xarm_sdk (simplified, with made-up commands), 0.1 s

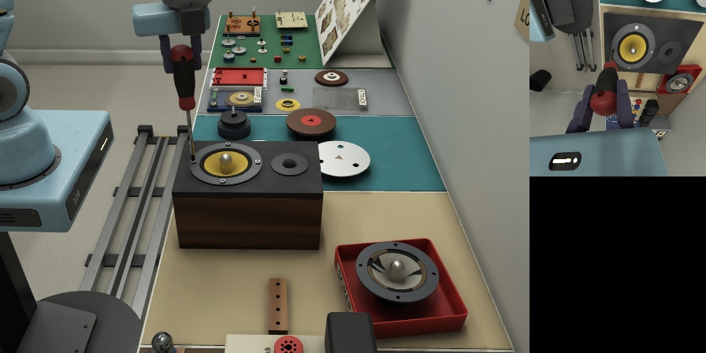R 433 -73 308, -1 3 -100, 95 30 0, 31. Base. Camera 570 -805 641, -3 80 -60, 100 4 -1
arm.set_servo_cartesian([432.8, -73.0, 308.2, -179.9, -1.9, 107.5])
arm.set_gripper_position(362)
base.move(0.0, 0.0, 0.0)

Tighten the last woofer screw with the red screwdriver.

arm.set_servo_cartesian([434.9, -78.7, 304.2, -180.4, -1.8, 84.4])
arm.set_gripper_position(0)
base.move(0.0, 0.2, 0.0)
